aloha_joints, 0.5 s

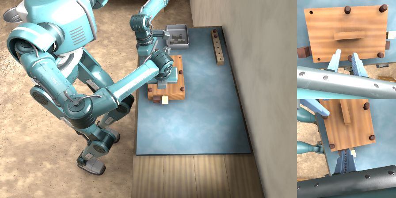R joints 83 33 -80 93 -80 84 -51, 466 -72 919, -12 32 -94, 94 34 0, 3. L joints 80 26 -83 119 70 -98 94, 389 50 901, 23 1 -97, 6 -100 0, 30. Torso joints 340. Base. Camera 714 -782 1756, -25 58 -77, 94 34 -5
[1.403, 0.454, -1.442, 2.082, 1.230, -1.709, 1.637, 0.27, 1.443, 0.580, -1.397, 1.620, -1.402, 1.462, -0.893, 0.03, 0.340, 0.000, 0.000, 0.000]

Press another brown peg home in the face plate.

[1.423, 0.775, -1.382, 1.973, 1.277, -1.628, 1.319, 0.27, 1.438, 0.479, -1.418, 1.769, -1.454, 1.403, -0.638, 0.06, 0.340, 0.000, 0.000, 0.000]
